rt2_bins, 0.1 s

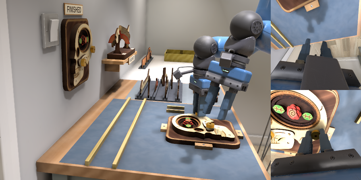R 384 105 49, 0 0 -100, 43 -90 0, 23. L 364 363 135, 25 12 -96, -83 53 -15, 31. Camera 454 1082 371, 15 -95 -25, -99 -17 3

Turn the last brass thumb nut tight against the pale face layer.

0 128 128 128 128 128 87 201 128 128 128 128 128 128 172
